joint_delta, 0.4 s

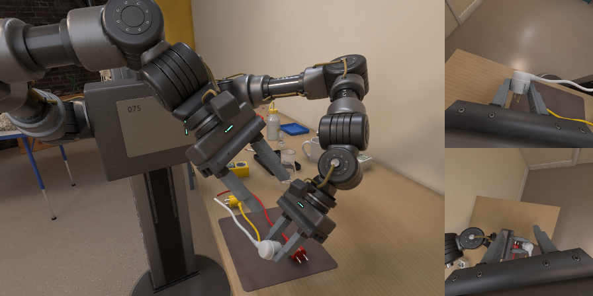R joints 118 10 -95 90 -58 4 -15, 607 53 299, 43 45 -78, 29 -89 -35, 59. L joints 104 35 -118 96 -31 32 -110, 547 112 106, -10 -67 -74, -99 10 5, 36. Torso joints 645. Base. Camera 881 -141 503, -84 38 -37, 44 90 -6

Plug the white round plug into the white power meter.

R483459494462510486497500 L353576632391655633572490 B500500500
